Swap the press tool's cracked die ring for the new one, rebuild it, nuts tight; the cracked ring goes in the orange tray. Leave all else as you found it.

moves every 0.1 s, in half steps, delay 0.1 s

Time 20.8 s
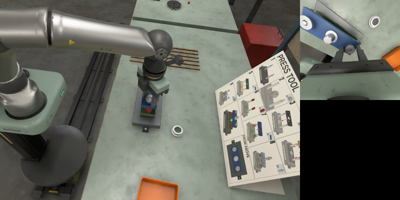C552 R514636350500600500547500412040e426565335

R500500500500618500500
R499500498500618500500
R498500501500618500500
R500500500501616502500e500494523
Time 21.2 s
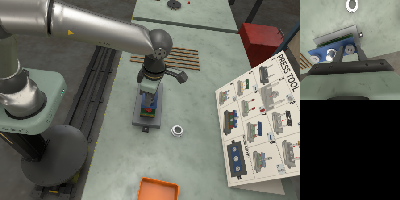C552 R514636350500600500460500409040e425561342

R500500500500616500500
R500500500500618500500
R501498502500618500500
R502500499500618500500e501496518
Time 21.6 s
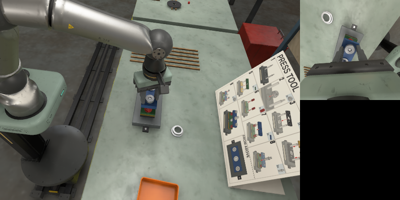C552 R514636350500600500403500475040e426559348

R500500500500618500500
R500500500500616500500
R500500500500616500500
R500500500500602500460
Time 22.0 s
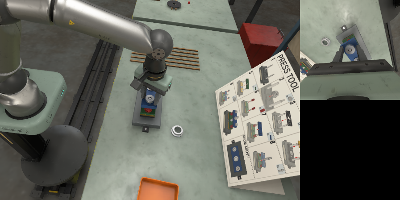C552 R514636350500600500427500568040e426558354

R500500500500518500500
R500500500499428498500e497502483
R500500500499388498500
R500500500500382500500
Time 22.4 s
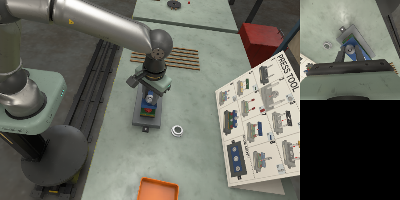C552 R514636350500600500416500554031e426558354

R500500500500382500500
R500500500500382500500e498504473
R500500500500382500500
R500500500500382500500
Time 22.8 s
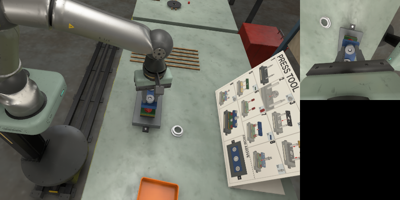C552 R514636350500600500409500458031e426560347

R500500500500382500500
R500500500500382500500e499510470
R498500501500382500500
R498500501500382500500
